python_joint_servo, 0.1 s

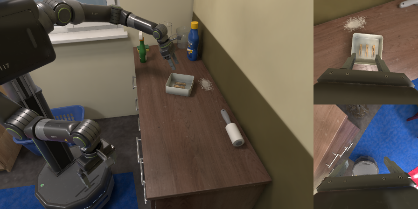R joints 43 -11 64 -5 -106 16, 591 -54 118, 0 0 -100, 0 -100 0, 110. L joints -9 73 86 66 -56 17, 427 658 156, 40 14 -91, 35 -94 1, 60. Torso joints 806. Camera 1019 -239 785, -48 58 -66, 79 61 -4
right.servo_j([0.747, -0.198, 1.125, -0.083, -1.848, 0.275])
right.gripper.move(0.110)
left.servo_j([-0.163, 1.272, 1.501, 1.156, -0.974, 0.301])
left.gripper.move(0.060)
torso.move(0.806)

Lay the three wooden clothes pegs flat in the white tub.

finish()
